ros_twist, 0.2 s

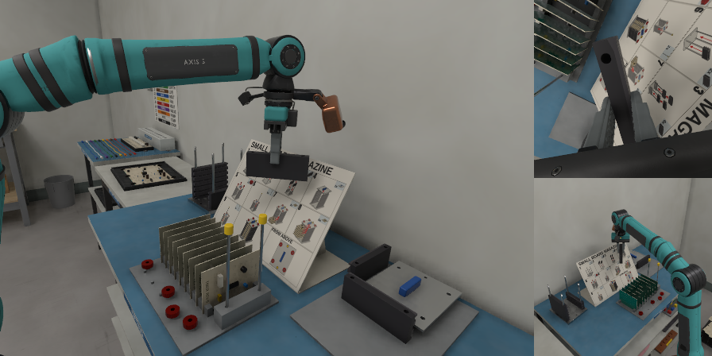R 668 -275 280, 0 0 -100, 84 54 0, 20. Base. Camera 120 -718 463, 72 61 -32, 66 -75 4

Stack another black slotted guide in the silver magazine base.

twist: {linear: {x: 0.051, y: 0.235, z: 0.105}, angular: {x: 0.00, y: -0.04, z: 0.63}}
gripper: {position: 0.010}
cmd_vel: {linear: {x: 0.000, y: 0.000}, angular: {z: 0.00}}
